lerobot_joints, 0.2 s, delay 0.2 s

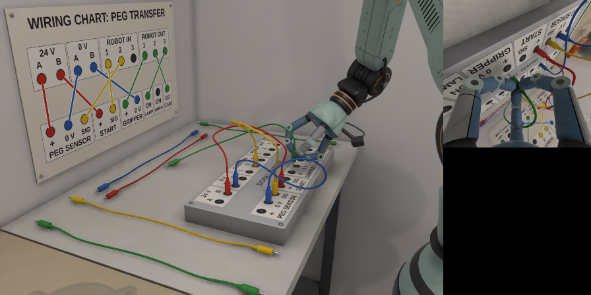R joints 65 28 121 62 63 -154, 289 -266 80, 57 45 -69, 53 45 72, 9, tips 0 -11 131, 12 6 132, -12 5 132. Torso joints 255. Base. Camera 139 612 436, 33 -87 -36, -94 -35 -1
{"j1.pos": 65.2, "j2.pos": 28.2, "j3.pos": 121.4, "j4.pos": 62.5, "j5.pos": 63.4, "j6.pos": -154.3, "grip.pos": 7, "thumb_x.pos": 0.0, "thumb_y.pos": -11.4, "thumb_z.pos": 130.7, "index_x.pos": 12.3, "index_y.pos": 5.6, "index_z.pos": 131.7, "middle_x.pos": -11.9, "middle_y.pos": 5.1, "middle_z.pos": 131.6, "t1.pos": 255.0, "forward.pos": 0.0, "left.pos": 0.0, "turn_left.pos": 0.0}

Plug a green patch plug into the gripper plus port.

{"j1.pos": 65.0, "j2.pos": 28.1, "j3.pos": 122.6, "j4.pos": 64.0, "j5.pos": 62.6, "j6.pos": -156.6, "grip.pos": 0, "thumb_x.pos": 0.0, "thumb_y.pos": -10.7, "thumb_z.pos": 130.4, "index_x.pos": 2.3, "index_y.pos": 4.5, "index_z.pos": 125.7, "middle_x.pos": -1.2, "middle_y.pos": 4.6, "middle_z.pos": 124.8, "t1.pos": 255.0, "forward.pos": 0.0, "left.pos": 0.0, "turn_left.pos": 0.0}
